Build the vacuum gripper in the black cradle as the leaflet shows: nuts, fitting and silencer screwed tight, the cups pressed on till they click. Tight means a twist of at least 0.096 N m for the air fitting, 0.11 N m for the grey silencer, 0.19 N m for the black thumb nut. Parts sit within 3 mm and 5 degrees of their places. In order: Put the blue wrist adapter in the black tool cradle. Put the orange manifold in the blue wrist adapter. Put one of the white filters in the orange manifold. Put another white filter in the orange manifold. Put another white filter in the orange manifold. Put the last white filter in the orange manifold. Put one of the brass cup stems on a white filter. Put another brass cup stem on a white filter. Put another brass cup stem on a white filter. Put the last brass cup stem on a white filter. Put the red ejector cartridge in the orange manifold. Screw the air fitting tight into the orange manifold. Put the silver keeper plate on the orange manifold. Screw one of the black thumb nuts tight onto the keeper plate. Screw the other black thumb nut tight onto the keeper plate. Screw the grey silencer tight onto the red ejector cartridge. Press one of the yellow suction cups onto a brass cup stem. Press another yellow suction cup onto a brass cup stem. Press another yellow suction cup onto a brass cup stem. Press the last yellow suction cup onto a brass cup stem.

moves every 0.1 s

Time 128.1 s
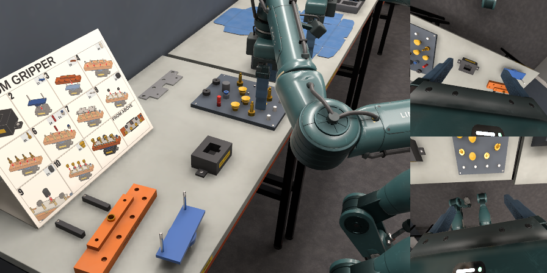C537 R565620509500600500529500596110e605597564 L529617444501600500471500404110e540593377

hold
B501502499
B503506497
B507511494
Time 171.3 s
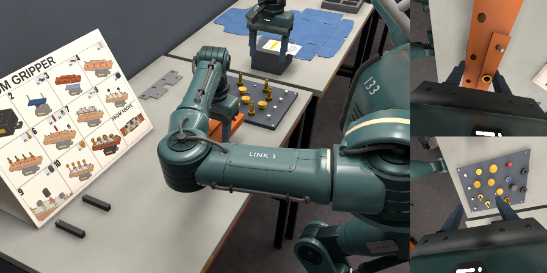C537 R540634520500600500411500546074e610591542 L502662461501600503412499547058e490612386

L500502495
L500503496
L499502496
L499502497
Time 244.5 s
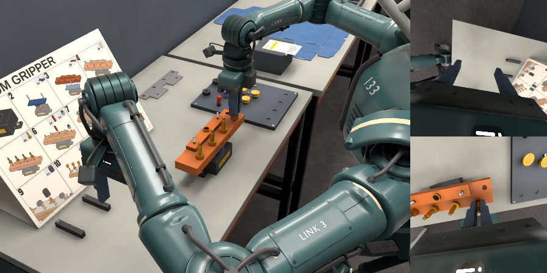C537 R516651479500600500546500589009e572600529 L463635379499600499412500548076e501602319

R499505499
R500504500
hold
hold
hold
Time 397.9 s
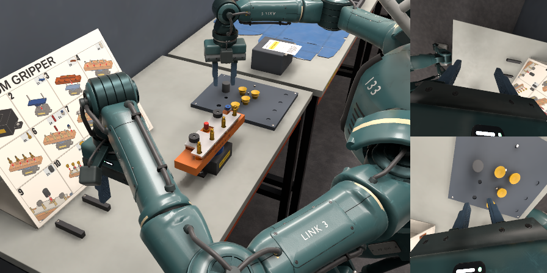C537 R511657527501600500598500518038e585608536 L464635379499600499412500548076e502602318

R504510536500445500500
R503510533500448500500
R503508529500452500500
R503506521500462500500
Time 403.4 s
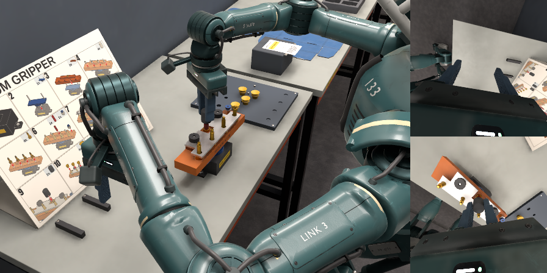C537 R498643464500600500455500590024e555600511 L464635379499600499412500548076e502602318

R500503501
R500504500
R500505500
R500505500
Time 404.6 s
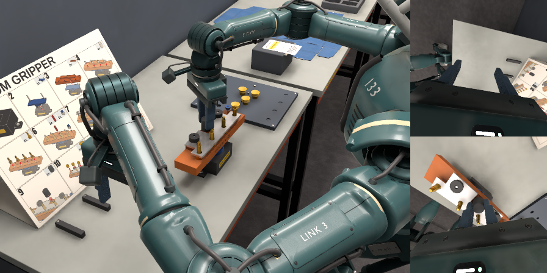C537 R498649464500600500456500590024e555603511 L464635379499600499412500548076e502602318

hold
hold
R500503500
R500503500499504500500
R500503500499524500500
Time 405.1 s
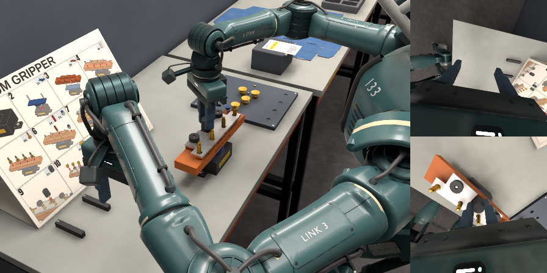C537 R498649464500600501457499590024e555603511 L464635379499600499412500548076e502602318

R500503500500547500500
R500503500500559500500
R500503500500562500500
R500503500500562500500
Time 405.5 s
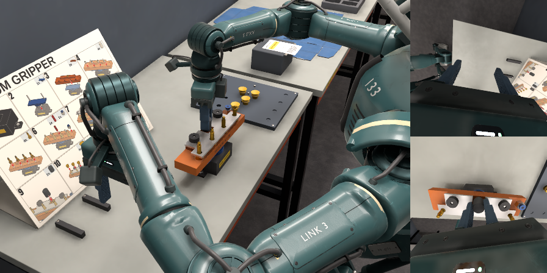C537 R498649464500600500531499595024e555603511 L464635379499600499412500548076e502602318

R500503500500562501500
R500503500500562501500
R500503500500562500500
R500503500500562500500
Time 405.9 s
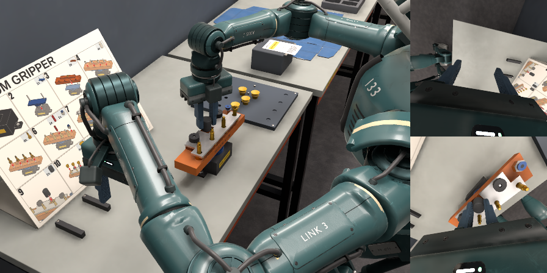C537 R498649464500600500593500537024e555603511 L464635379499600499412500548076e502602318

R500503500500562500500
R500503500500562500500
R500503500500562500500
R500503500500562500500
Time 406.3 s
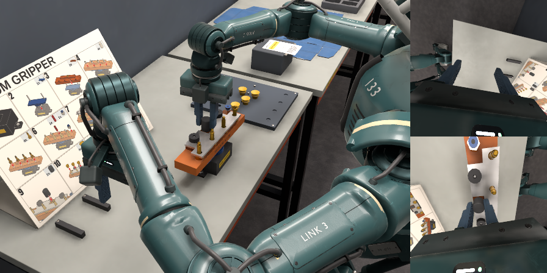C537 R498649464500600500587500451024e555603511 L464635379499600499412500548076e502602318

R500503500500562500500
R500503500500562500500
R500503500500562500500
R500503500500562500500
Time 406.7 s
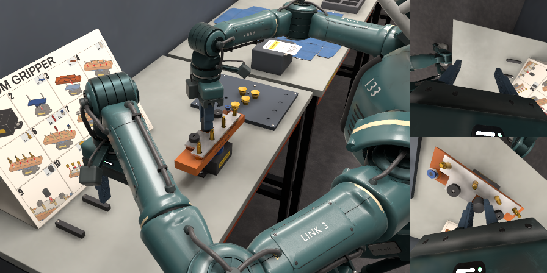C537 R498649464500600500518500402024e555604512 L464635379499600499412500548076e502602318

R500503500500562499500
R500503500500562499500
R500503500501562500500
R500503500500562500500
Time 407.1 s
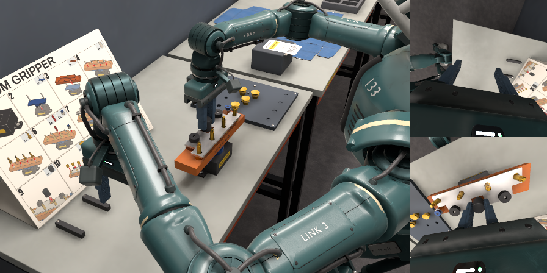C537 R498649464500600500435500424024e555604511 L464635379499600499412500548076e502602318

R500503500500562499500
R500503500500562499500
R500503500500562500500
R500503500500562500500
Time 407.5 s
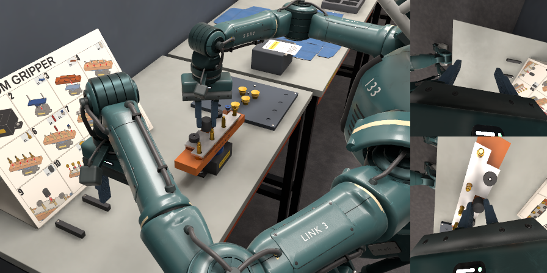C537 R498650464499600500400499502024e555604512 L464635379499600499412500548076e502602318

R500503500500558499500
R500503500500537499500
R500503500500515500500
hold
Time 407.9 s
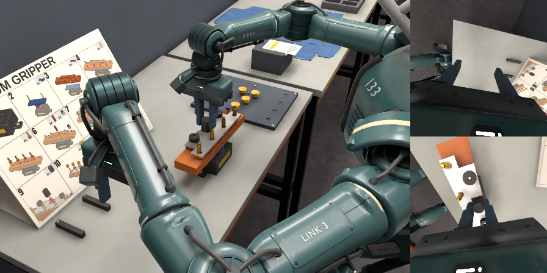C537 R498650464500600500416499554024e555604511 L464635379499600499412500548076e502602318

hold
R500500500
hold
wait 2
R500500500500500500514
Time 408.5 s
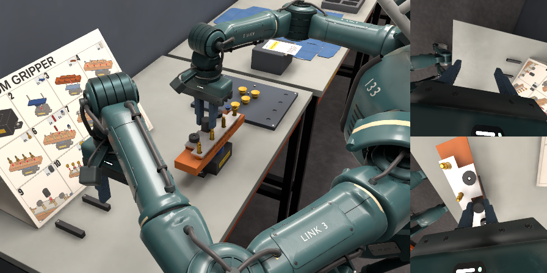C537 R498650464500600500416500555024e555604511 L464635379499600499412500548076e502602318

R500500500500500500507
hold
hold
R500500500500498500500
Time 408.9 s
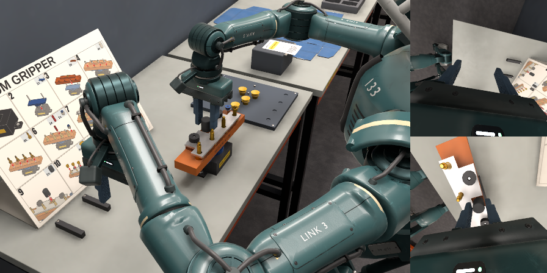C537 R498650464500600500416500554031e555604511 L464635379499600499412500548076e502602318

R500501500500480500500
R500503500500457500500
R500503500500443500500
R500501500500439500500
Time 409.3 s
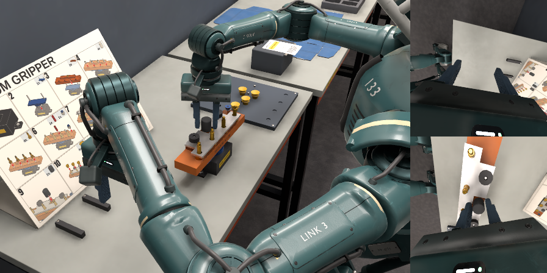C537 R498650464500600500400500495031e555604511 L464635379499600499412500548076e502602318

R500500500500439500500
R500500501500439500500
R500500500500439500500
R500500500500438500500
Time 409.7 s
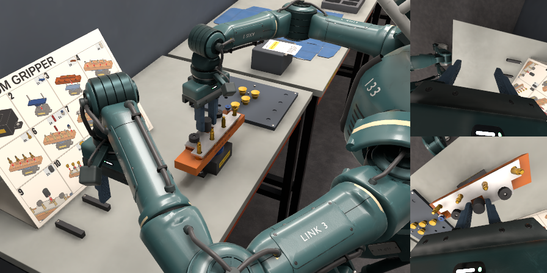C537 R498650464500600500440500420031e555604512 L464635379499600499412500548076e502602318

R500500500500438500500
R500500500500439500500
R500500500500439500500
R500500500500439500500
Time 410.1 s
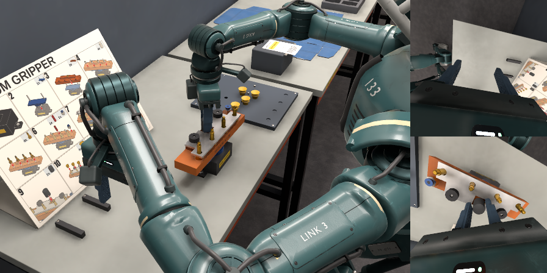C537 R498650464500600500524500403031e555604511 L464635379499600499412500548076e502602318

R500500500500438500500
R500500500500438500500
R500500500499439500500
R500500500499439500500
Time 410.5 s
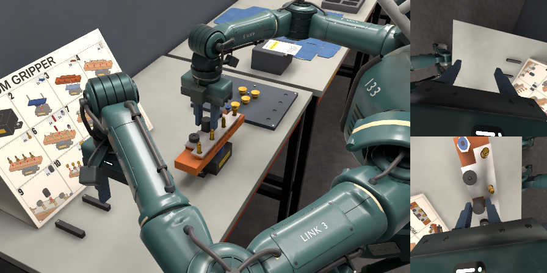C537 R498650464500600500591500458031e555604512 L464635379499600499412500548076e502602318

R500500500500439500500
R500500500500439500500
R500500500500439500500
R500500500500438500500
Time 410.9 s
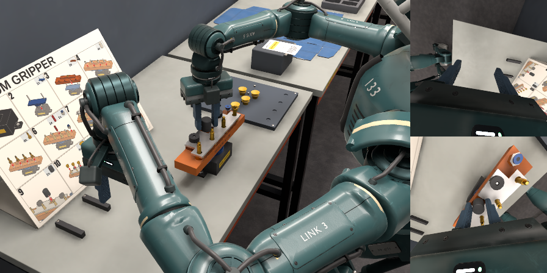C537 R498650464500600500590500543031e555604512 L464635379499600499412500548076e502602318

R500500500500438500500
R500500500500439500500
R500500500500439500500
R500500500500439500500
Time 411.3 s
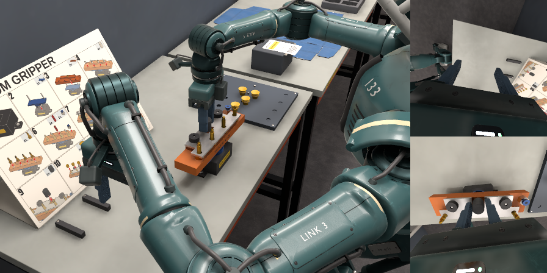C537 R498650464500600500523500597031e555603512 L464635379499600499412500548076e502602318

R500500500500439500500
R500500500500440500489
R500500500500458500500
R500500500500482500500
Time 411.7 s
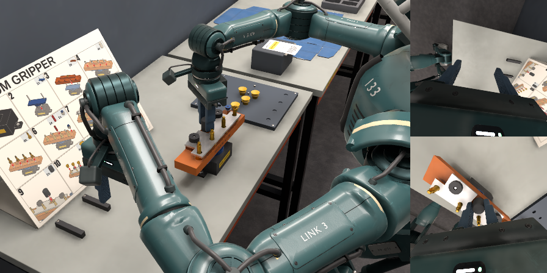C537 R498650464500600500455500590024e555603512 L464635379499600499412500548076e502602318

hold
R500500500500502500500
R500500500500520500494
R500500500500543500500
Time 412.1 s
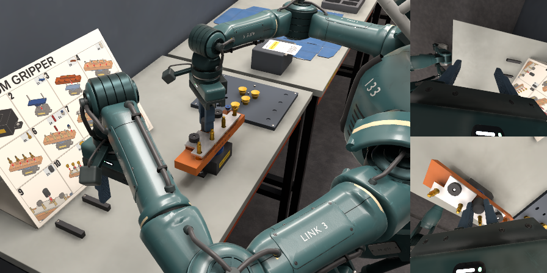C537 R498650464500600500473500596024e555603512 L464635379499600499412500548076e502602318

R500500500500557500500
R500500500500561500500
R500500500500562500500
R500500500500562500500
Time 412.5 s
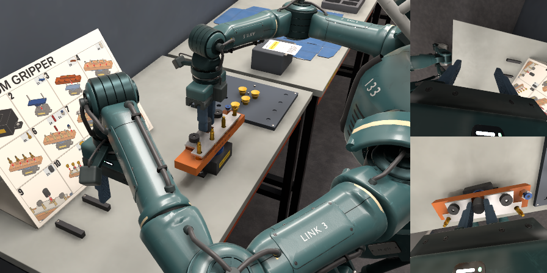C537 R498650464500600500557500582024e555603512 L464635379499600499412500548076e502602318

R500500501500561500500
R500500501500561500500
R500500501500562500500
R500500501500562500500
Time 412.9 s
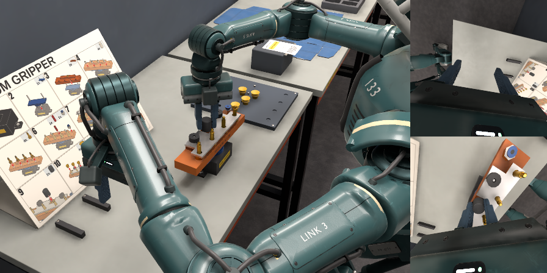C537 R498650464500600500600500508024e555604512 L464635379499600499412500548076e502602318

R500500501500561500500
R500500501500561500500
R500500501500562500500
R500500501500562500500
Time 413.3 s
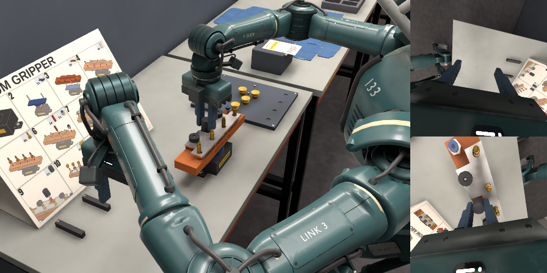C537 R498651464500600500570500428024e555604512 L464635379499600499412500548076e502602318

R500500501500562500500
R501500500500561500500
R501500500500561500500
R501500500500561499500
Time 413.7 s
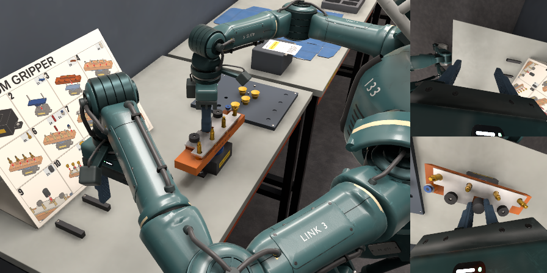C537 R498651464500600500488500401024e555604512 L464635379499600499412500548076e502602318

R500500500500562499500
R501500500500562500500
R501500500500561500500
R500500500500561500500
